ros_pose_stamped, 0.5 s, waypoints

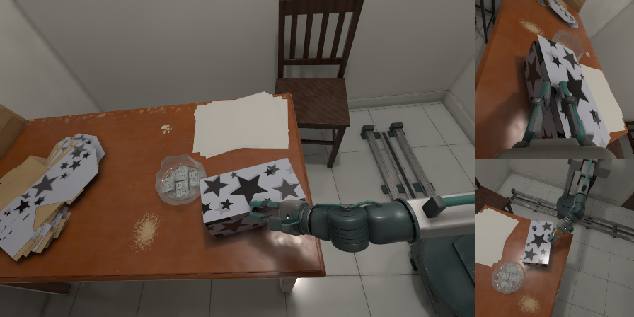R 912 -82 133, 78 -42 -46, -10 -82 57, 16. Camera 891 168 714, 9 -58 -81, -99 2 -13
pose: {position: {x: 0.9121, y: -0.0819, z: 0.1327}, orientation: {x: 0.850, y: 0.088, z: 0.432, w: 0.290}}
gripper: {position: 0.0165}

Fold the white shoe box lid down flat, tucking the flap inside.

pose: {position: {x: 0.9122, y: -0.0818, z: 0.1297}, orientation: {x: 0.850, y: 0.088, z: 0.432, w: 0.289}}
gripper: {position: 0.0163}
